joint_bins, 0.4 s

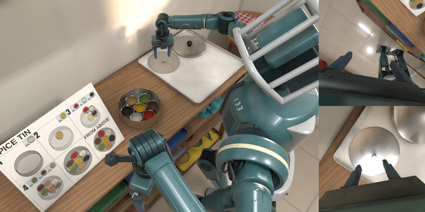R joints 75 54 -82 65 -97 83 -111, 537 -434 68, 0 -1 -100, -85 -52 1, 62. L joints 15 114 10 125 -56 97 -144, 285 350 332, 0 0 -100, 0 -100 0, 110. Torso joints 390. Base. Camera 171 582 1006, 22 -58 -79, -93 -36 0

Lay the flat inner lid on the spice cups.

124 129 128 120 128 122 123 143 128 128 128 128 128 128 128 255 128 128 128 128
